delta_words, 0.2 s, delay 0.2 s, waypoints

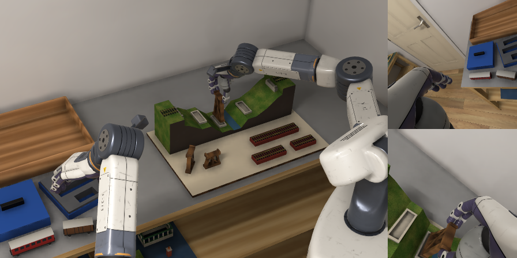R 114 1235 1645, 0 100 0, -47 0 88, 43, tips 15 18 124, 24 77 125, 6 77 125, -10 43 56, -22 42 51. L -204 1004 981, 0 100 0, 88 0 -47, 96, tips 15 12 123, 21 -106 124, 4 -106 125, -13 -107 122, -28 -104 102. Base. Camera 1373, 2 64 77, 100 -3 0

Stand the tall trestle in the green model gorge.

R down 6 tipaway 0 close 14t501513498i499493499m500494498r500500500l501498502 L right 0 B500500500
